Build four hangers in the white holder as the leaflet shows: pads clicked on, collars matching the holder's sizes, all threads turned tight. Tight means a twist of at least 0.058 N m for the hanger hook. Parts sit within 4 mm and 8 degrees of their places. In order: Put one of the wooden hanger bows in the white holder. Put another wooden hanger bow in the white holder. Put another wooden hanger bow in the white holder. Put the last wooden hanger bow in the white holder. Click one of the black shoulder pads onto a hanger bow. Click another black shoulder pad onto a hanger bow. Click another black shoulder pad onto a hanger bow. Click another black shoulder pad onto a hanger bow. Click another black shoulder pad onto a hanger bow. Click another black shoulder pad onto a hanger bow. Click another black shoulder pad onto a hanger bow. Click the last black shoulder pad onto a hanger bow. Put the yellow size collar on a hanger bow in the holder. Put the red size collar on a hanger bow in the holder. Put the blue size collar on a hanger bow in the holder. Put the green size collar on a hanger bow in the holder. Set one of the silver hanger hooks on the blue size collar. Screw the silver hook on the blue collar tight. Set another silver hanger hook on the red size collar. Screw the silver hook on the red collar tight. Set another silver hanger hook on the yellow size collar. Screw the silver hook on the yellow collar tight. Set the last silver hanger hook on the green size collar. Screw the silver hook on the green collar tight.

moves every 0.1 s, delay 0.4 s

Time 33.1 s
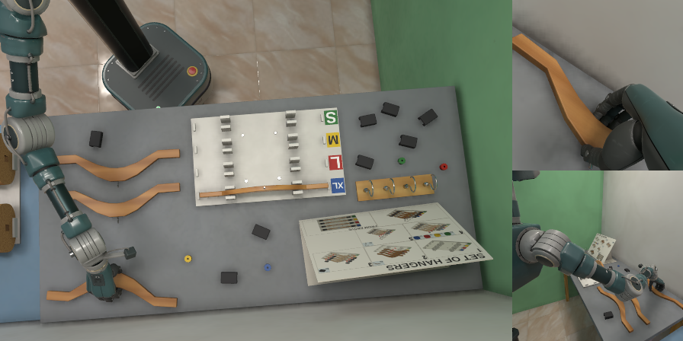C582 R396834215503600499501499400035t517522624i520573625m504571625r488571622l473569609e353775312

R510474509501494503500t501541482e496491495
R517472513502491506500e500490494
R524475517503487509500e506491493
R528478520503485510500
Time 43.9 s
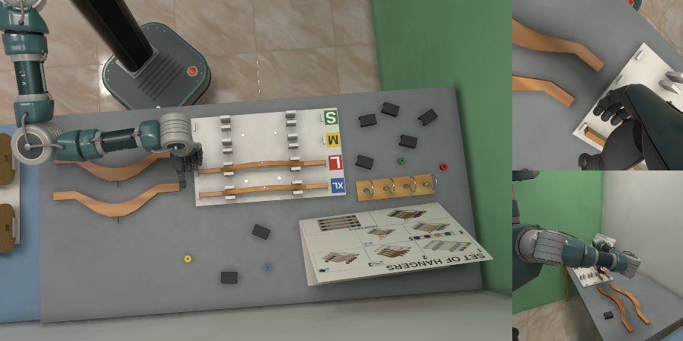C582 R444806288505570429493572570056t515511625i521582625m504582625r487583622l472585609e367757302

R454506482519500502500
R454506482519500502500
R455507482519500502500
R456507482518500501500
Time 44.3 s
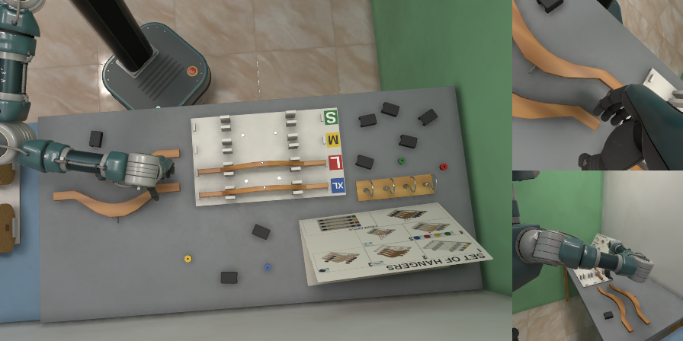C582 R425809281503587450492550586056t515511625i521582625m504582625r487583622l472585609e351753302

R457508483517500502500
R463511486515500502500
R473516491511500501500
R484516496506500501500
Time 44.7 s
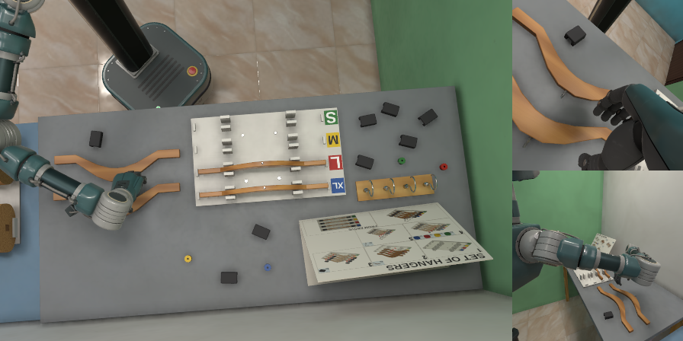C582 R406812273500597476491523597056t515511625i521582625m504582625r487583622l472585609e344751303

R493513499502500501500
R499508501
hold
hold
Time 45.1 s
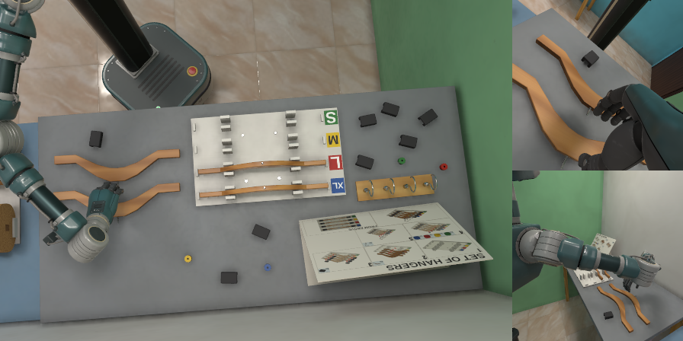C582 R391817267498600498491502600056t515511625i521582625m504582625r487583622l472585609e346753303

hold
R499504501
R499509500
R499516499500501501500
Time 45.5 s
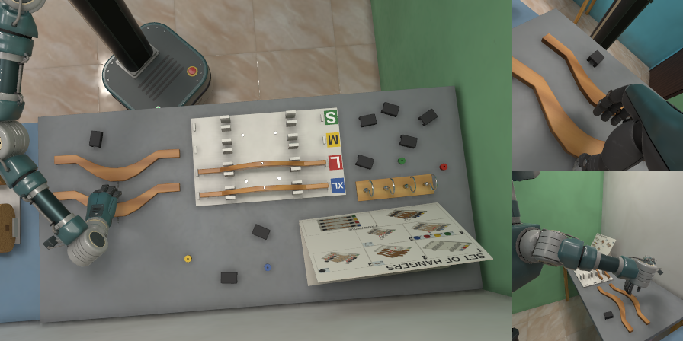C582 R389822267497600500491499600056t515511625i521582625m504582625r487583622l472585609e347754303

R499520498
R499521498499501501500
R500518500
R500512501
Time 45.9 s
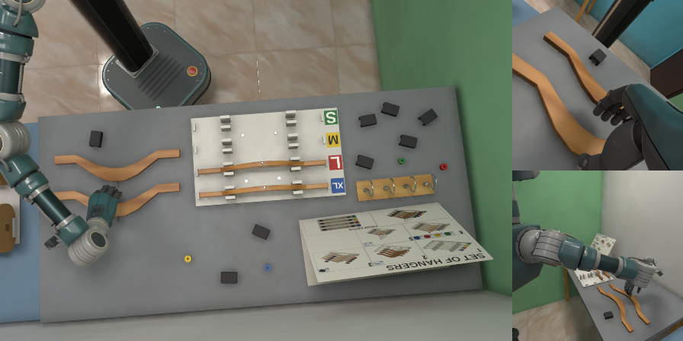C582 R388824266497600500491499600056t515511625i521582625m504582625r487583622l472585609e348755303

R500507502
hold
R499500502
hold
